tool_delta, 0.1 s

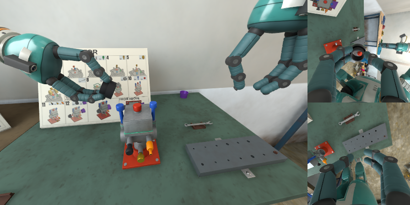R 200 66 201, -1 100 0, 98 1 -21, 24, tips 0 -21 145, 12 20 147, -12 20 147. L -121 79 229, 86 49 14, 50 -87 -5, 25, tips 0 20 145, 12 -22 147, -12 -23 147. Base. Head -9 29. Camera 283, 0 48 88, 100 0 0

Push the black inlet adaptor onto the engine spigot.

R500500500500500500500t500500500i500500500m500500500 L488490483483503523485t500480493i500520492m500519493 B500500500 E501500
